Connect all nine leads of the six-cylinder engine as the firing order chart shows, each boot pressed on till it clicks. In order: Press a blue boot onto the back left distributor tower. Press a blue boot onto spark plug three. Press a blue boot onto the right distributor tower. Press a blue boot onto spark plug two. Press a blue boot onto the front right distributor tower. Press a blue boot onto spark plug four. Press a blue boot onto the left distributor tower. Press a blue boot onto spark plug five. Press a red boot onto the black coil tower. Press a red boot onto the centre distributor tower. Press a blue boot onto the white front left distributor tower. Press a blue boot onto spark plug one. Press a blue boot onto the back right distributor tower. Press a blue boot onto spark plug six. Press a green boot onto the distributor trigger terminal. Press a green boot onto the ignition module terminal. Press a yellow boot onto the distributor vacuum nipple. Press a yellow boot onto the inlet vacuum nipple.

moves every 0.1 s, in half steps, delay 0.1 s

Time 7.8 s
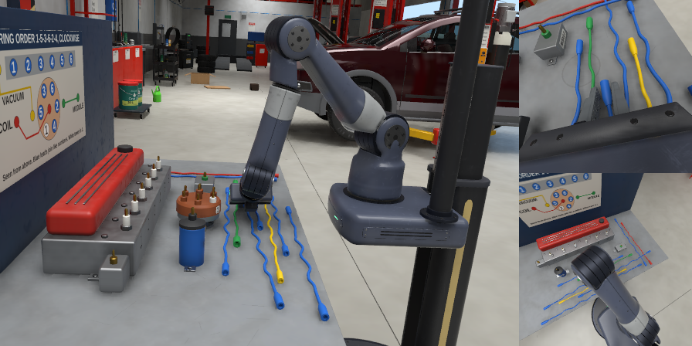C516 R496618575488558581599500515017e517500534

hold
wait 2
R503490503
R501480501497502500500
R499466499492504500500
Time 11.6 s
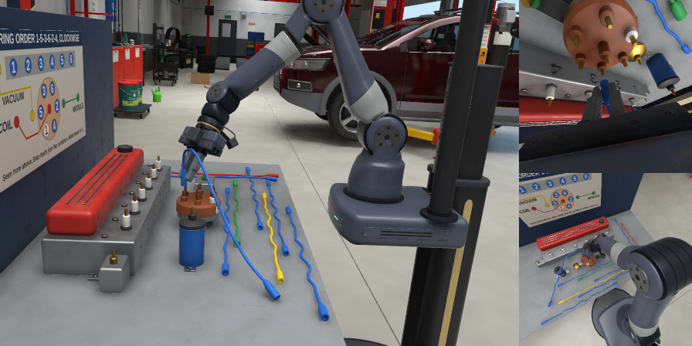C516 R458588533465582454580500440014e537478561

hold
R503502500
R503506500499500501500
R503512500
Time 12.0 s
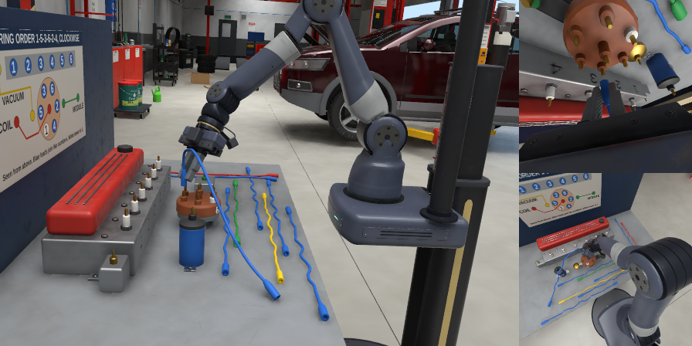C516 R458588533465582454580500440014e537478561

R503518503497500500500
R501520501
R501522501
R503522500
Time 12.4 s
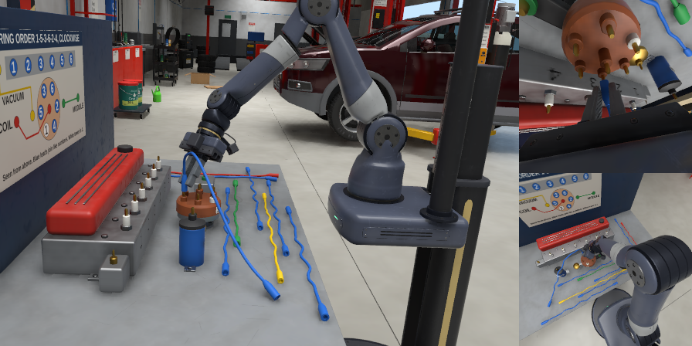C516 R458592533465581453580500440014e534480561

R503526500
R503522500
R503522500501500499500
R503512500
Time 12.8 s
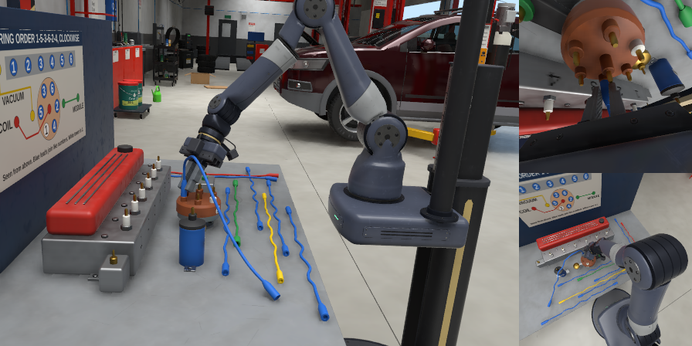C516 R458595533464580452580500440014e532481561

R503506500
R503500500
R503496500
R503494500
